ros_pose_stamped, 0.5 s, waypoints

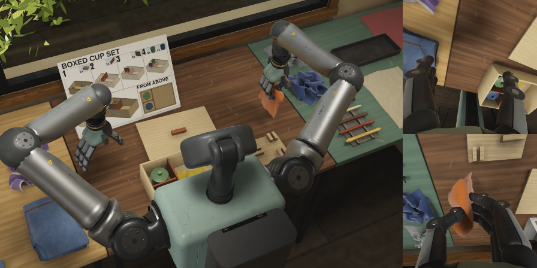R 534 -482 163, 0 0 -100, 0 100 0, 1, tips 0 -12 142, 23 6 145, 0 7 146, -23 6 145. L 482 197 196, 1 -1 -100, 23 -97 1, 126, tips 0 76 145, 23 -74 147, 0 -74 147, -23 -74 147. Base. Camera -525 382 1554, 55 -30 -78, -42 -91 5
right_pose: {position: {x: 0.5336, y: -0.4820, z: 0.1634}, orientation: {x: 0.000, y: 1.000, z: 0.000, w: 0.000}}
right_gripper: {position: 0.0012}
right_thumb: {thumb_x: 0.0000, thumb_y: -0.0117, thumb_z: 0.1424}
right_index: {index_x: 0.0230, index_y: 0.0063, index_z: 0.1454}
right_middle: {middle_x: 0.0000, middle_y: 0.0073, middle_z: 0.1456}
right_ring: {ring_x: -0.0230, ring_y: 0.0056, ring_z: 0.1448}
left_pose: {position: {x: 0.4819, y: 0.1974, z: 0.1960}, orientation: {x: 0.993, y: 0.118, z: 0.003, w: 0.003}}
left_gripper: {position: 0.1261}
left_thumb: {thumb_x: 0.0000, thumb_y: 0.0756, thumb_z: 0.1451}
left_index: {index_x: 0.0230, index_y: -0.0743, index_z: 0.1467}
left_middle: {middle_x: 0.0000, middle_y: -0.0743, middle_z: 0.1469}
left_ring: {ring_x: -0.0230, ring_y: -0.0742, ring_z: 0.1466}
base: {forward: 0.0000, left: 0.0000, turn_left: 0.000}

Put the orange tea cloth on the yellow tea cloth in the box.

right_pose: {position: {x: 0.4183, y: -0.3306, z: 0.1788}, orientation: {x: -0.012, y: 0.998, z: -0.067, w: 0.001}}
right_gripper: {position: 0.0005}
right_thumb: {thumb_x: 0.0000, thumb_y: -0.0097, thumb_z: 0.1417}
right_index: {index_x: 0.0230, index_y: 0.0065, index_z: 0.1451}
right_middle: {middle_x: 0.0000, middle_y: 0.0049, middle_z: 0.1446}
right_ring: {ring_x: -0.0230, ring_y: 0.0056, ring_z: 0.1452}
left_pose: {position: {x: 0.4817, y: 0.1979, z: 0.1960}, orientation: {x: 0.993, y: 0.118, z: 0.003, w: 0.004}}
left_thumb: {thumb_x: 0.0000, thumb_y: 0.0755, thumb_z: 0.1452}
left_index: {index_x: 0.0230, index_y: -0.0743, index_z: 0.1470}
left_middle: {middle_x: 0.0000, middle_y: -0.0742, middle_z: 0.1470}
left_ring: {ring_x: -0.0230, ring_y: -0.0734, ring_z: 0.1467}
